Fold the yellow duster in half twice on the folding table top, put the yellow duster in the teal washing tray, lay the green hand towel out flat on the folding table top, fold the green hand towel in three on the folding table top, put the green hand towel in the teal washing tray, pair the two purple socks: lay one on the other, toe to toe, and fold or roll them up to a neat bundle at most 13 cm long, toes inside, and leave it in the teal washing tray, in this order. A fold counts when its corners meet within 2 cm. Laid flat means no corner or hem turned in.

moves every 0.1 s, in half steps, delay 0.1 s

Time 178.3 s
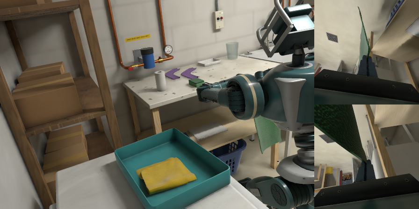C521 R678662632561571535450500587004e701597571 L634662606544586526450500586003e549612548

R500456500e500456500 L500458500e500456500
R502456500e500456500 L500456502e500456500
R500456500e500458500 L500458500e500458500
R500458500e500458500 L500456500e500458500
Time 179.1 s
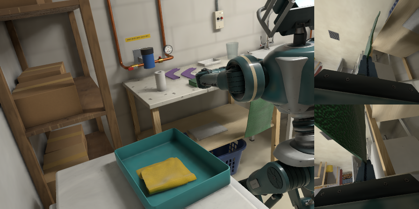C521 R678643632561571535450500587004e701578571 L634642606544586526450500586003e549593548

R500458500e500458500 L500456500e500456500
R500460500e500458500 L500460500e500458500
R500466500e498462500 L500466500e500462500
R500472500e498468500 L500474500e500468498
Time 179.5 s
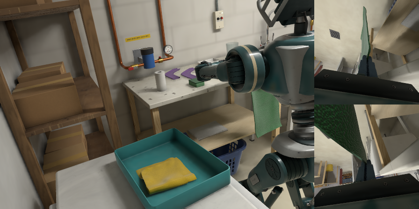C521 R678633632561571535450500587004e701566571 L634633606544586526450500586003e549582548

R500480500e498478500 L500482500e500480498
R500488500e500486500 L500488500e500486500
R500496500
hold
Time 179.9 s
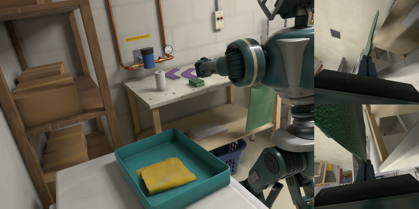C521 R678630632561571535450500587004e701563571 L634630606544586526450500586003e549578547

hold
hold
hold
hold
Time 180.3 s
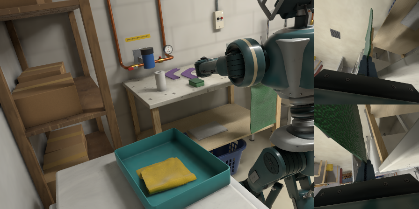C521 R678630632561571535450500587004e701563571 L634630606544586526450500586003e549578547

hold
L500498500
R498498498 L498496500
R494494491499502504500 L491494494500502502500
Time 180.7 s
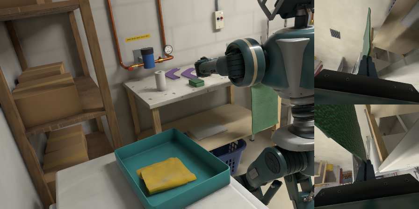C521 R678630632561571535450500587004e701563571 L634630606544586526450500586003e549578547

R486488479497504507500 L483490484499504506500
R473482462495506513500 L471482472496506509500
R461476448494508519500 L456476461493508513500
R453468436491510525500 L446468453493510517500
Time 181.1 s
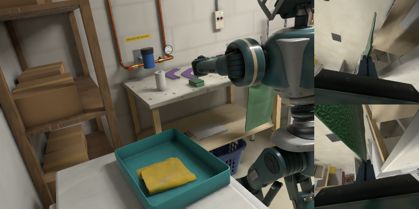C521 R673627625556576531453498588004e703561571 L629627602540589522453499588003e545576547

R448466429489512526500 L441466448492512519500
R445466424489512528500 L439464446492514519500
R445464424489512528500e515486495 L439466446492514519500e456458484
R445464424489512528500e511486496 L439464446492514519500e459460482
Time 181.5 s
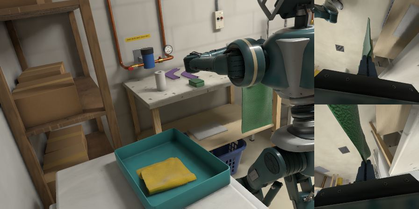C521 R662619609542589521461496592004e707559569 L615619590529594515461498592003e536570544

R445464424489514528500 L437464445492512521500
R445464424489514528500 L437466445492512521500
R445466424489512526500 L439466446492514519500
R445466424489512526500 L437464445492514519500
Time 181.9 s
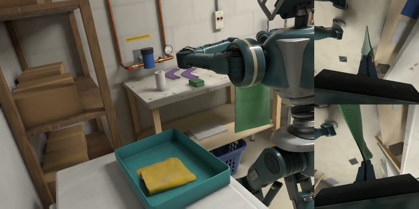C521 R650611593523597511471496596004e710557568 L602612578516598508471497596003e527562540

R446466429489512528500 L439466448490512519500
R453470436489510524500 L448470453492510519500
R463476448490508519500 L458476462493508515500
R475484463493506513500 L468484474494506511500
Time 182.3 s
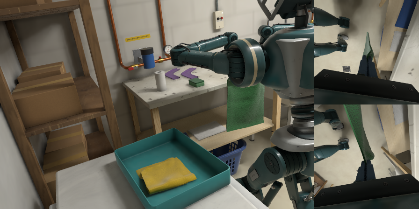C521 R638604577504600502480499598004e710557568 L588604566503600501480499598003e519556533

R486490479496504509500e502494498 L480490486497504507500e493484493
R494496491 L491496494
hold
hold
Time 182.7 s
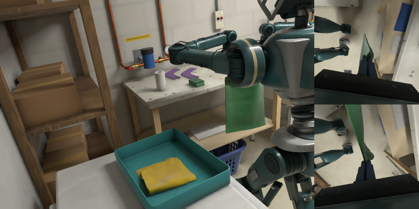C521 R636602573500600500481500598004e711556568 L586602564500600500482500598003e518554532

hold
hold
hold
hold
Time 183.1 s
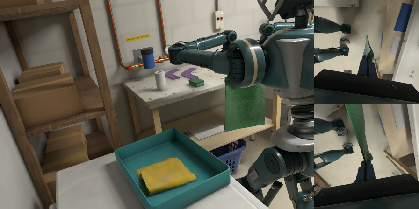C521 R636602573500600500481500598004e711556568 L586602564500600500482500598003e518554532

hold
hold
hold
hold
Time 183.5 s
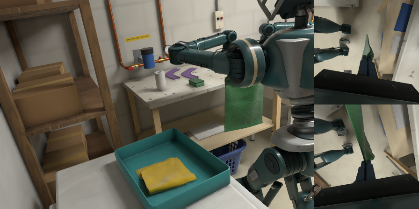C521 R636602573500600500481500598004e711556568 L586602564500600500482500598003e518554532

hold
hold
hold
hold
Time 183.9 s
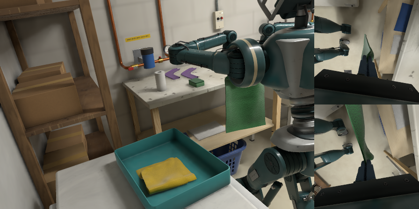C521 R636602573500600500481500598004e711556568 L586602564500600500482500598003e518554532

hold
B501499501
B501495502
B502490504
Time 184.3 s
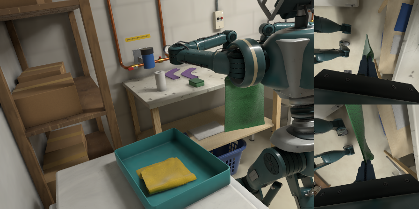C521 R636602574500600500481500598004e711556568 L586602565500600500482500598003e518554532

B502486506
B502482508
B503478509
B504474511
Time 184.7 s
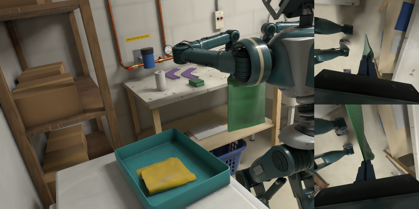C521 R641602576500600500479500598004e716556573 L591602566500600500479500598003e525554532

R503502503 B504471512
B505469513
B505467514
B505465515
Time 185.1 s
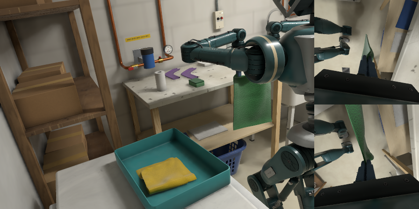C521 R650602582500600500475500597004e726556581 L601602569500600500475500597003e535554533

B505464516
B506463516
B506463515
B505465515
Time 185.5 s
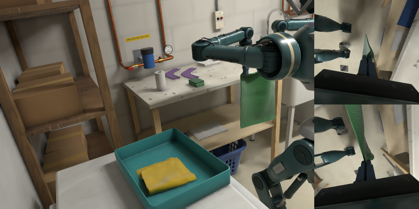C521 R659602587500600500471500596004e733556589 L611602573500600500471500596003e545554533

B505466515
B505467514
B505469513
B504472512
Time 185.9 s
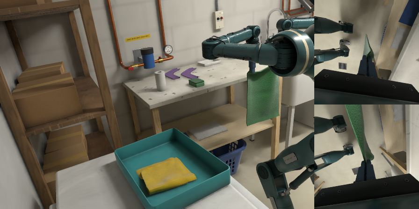C521 R670602595500600500466500594004e745556601 L622602578500600500467500594003e560554535

B503475511
B503479509
B503483507
B502487506
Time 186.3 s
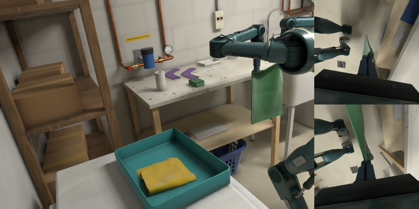C521 R675602598499600500464500593004e749556606 L628602580500600500464500593003e566554536

B501491504
B500496502
B503499500
B512500500
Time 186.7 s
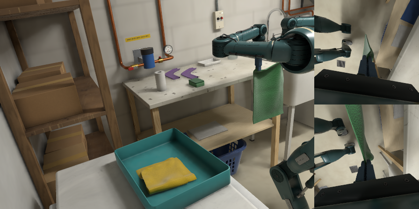C521 R677602600499600500463500593004e751556609 L630602581500600500463500593003e569554537

B525500500
B536500500
B546500500
B553500500
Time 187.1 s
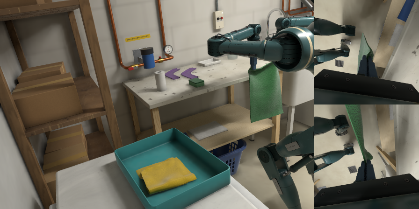C521 R671602614500600500463500593004e746556623 L624602595500600500463500593003e563554551

B559500500
B562499499
B563499499
B562500500
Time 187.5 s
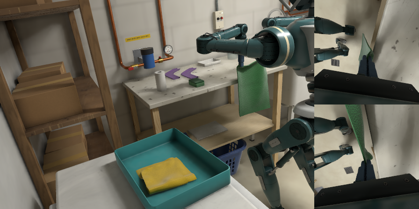C521 R663602636500600500463500593004e739556642 L615602618500600500464500593003e556554570

B558501500
B552500500
B544500500
B535500500
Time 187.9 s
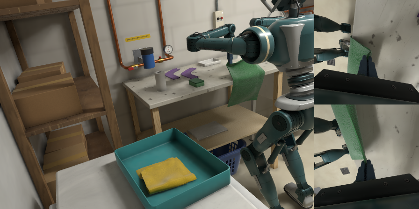C521 R653603662500600500463500593004e727556671 L605602643500600500464500593003e545554598

B523500500
B511500500
hold
hold
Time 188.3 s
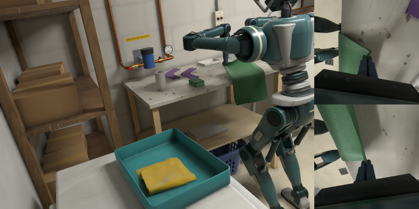C521 R650602668500600500463500593004e725556677 L603602649500600500464500593003e542554604

hold
hold
R500500500 L500500500500500500500
hold
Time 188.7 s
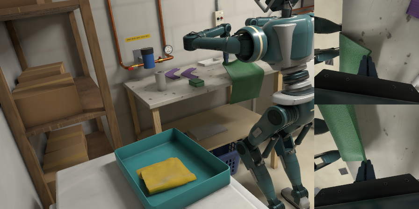C521 R650602667500600500463500593004e725556676 L603602649500600500464500593003e543554604

hold
hold
hold
hold
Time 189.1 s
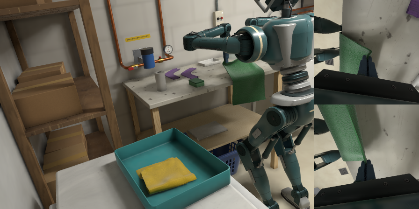C521 R650602667500600500463500593004e725556677 L603602649500600500464500593003e542554604

hold
hold
hold
hold
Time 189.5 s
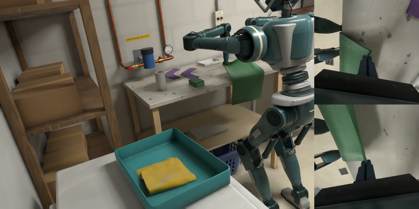C521 R650602667500600500463500593004e725556677 L603602649500600500464500593003e542554604

hold
hold
hold
hold
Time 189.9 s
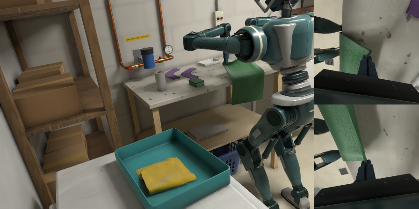C521 R650602667500600500463500593004e725556677 L603602649500600500464500593003e542554604

hold
hold
hold
hold
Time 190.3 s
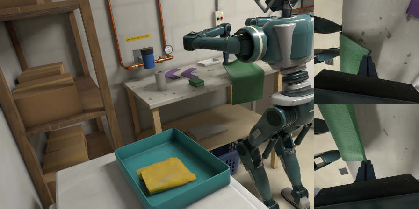C521 R650602667500600500463500593004e725556677 L603602649500600500464500593003e542554604

hold
hold
hold
hold
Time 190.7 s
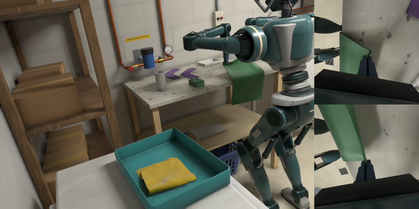C521 R650602667500600500463500593004e725556677 L603602649500600500464500593003e542554604

hold
hold
hold
hold
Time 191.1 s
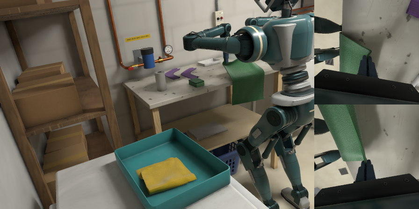C521 R650602667500600500463500593004e725556677 L603602649500600500464500593003e542554604

hold
hold
hold
hold
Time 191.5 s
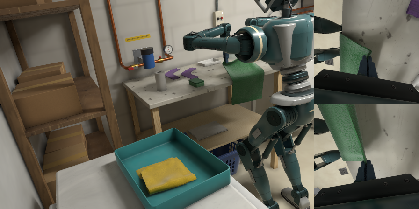C521 R650602667500600500463500593004e725556677 L603602649500600500464500593003e542554604

hold
hold
hold
hold
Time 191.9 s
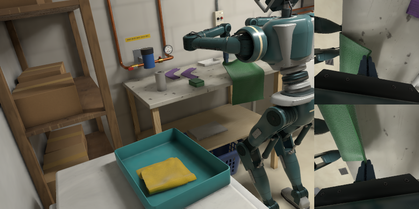C521 R650602667500600500463500593004e725556677 L603602649500600500464500593003e542554604

hold
hold
hold
hold
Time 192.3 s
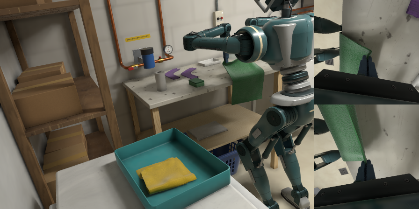C521 R650602667500600500463500593004e725556677 L603602649500600500464500593003e542554604

hold
hold
hold
hold
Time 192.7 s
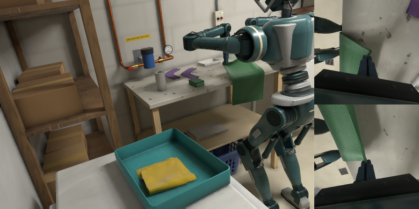C521 R650602667500600500463500593004e725556677 L603602649500600500464500593003e542554604

R497504512 L496504511
R493508523 L489508522
R484516541 L483516538
R477520558 L475520557
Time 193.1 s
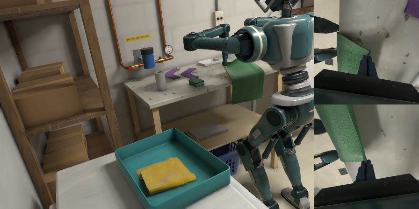C521 R649603670500600500463500593004e724557677 L602603652500600500464500593003e543554605

R473524573 L467526571499498502500
R468528584 L464530580
R465530587 L462530584
R468530584 L461530581502498501500e526508527
